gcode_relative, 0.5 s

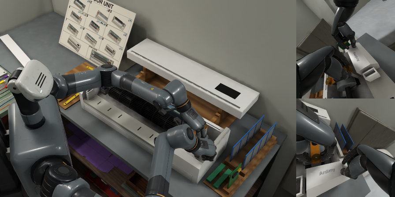R 613 -164 146, 3 17 -99, 97 -23 0, 4, tips 17 32 124, 25 61 125, 6 44 75, -13 40 67. L 617 -69 144, 3 0 -100, -55 83 -2, 22, tips 17 -26 124, 25 -64 125, 6 -65 124, -13 -40 66. Base. Camera 172 -793 1165, 24 68 -69, 94 -33 0

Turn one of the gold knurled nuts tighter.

T1 G91 G1 X0.0 Y0.0 Z0.0 A0.0 B0.0 C0.0 S6.4
T2 G91 G1 X0.0 Y0.0 Z0.0 A0.0 B0.0 C0.0 S1.9
T2 M100 (thumb) 2.9 -33.5 -12.0
T2 M100 (index) -1.4 16.0 -5.3
T2 M100 (middle) 0.0 13.8 -5.9
T2 M100 (ring) 0.2 -0.1 -2.3
